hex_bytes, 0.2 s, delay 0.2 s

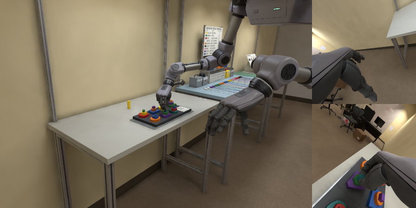R 65 414 1217, -1 100 -8, -49 -7 -87, 7, tips 14 33 124, 21 57 125, 5 53 125, -12 43 56, -28 40 51. L 220 266 587, -11 99 -7, 99 11 13, 96, tips 15 12 123, 26 -105 124, 5 -106 125, -16 -106 122, -40 -102 103. Base. Camera 1340, 1 31 95, 100 -2 0

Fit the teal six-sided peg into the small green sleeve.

8067F5816800800800FFF800800800800800800800800800800800800800800800800800800800800800000800800800800800800800800800800800800800800800800800800
